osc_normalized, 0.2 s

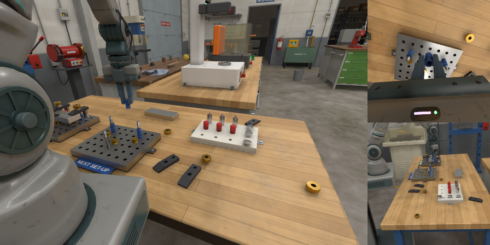R 502 48 141, 1 0 -100, 9 -100 0, 16. Base. Camera -71 -238 342, 89 13 -44, 13 -99 -3

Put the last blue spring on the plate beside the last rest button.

[-0.285, 0.057, 0.005, -0.011, 0.005, 0.100, 1.00, 0.000, 0.000, 0.000]
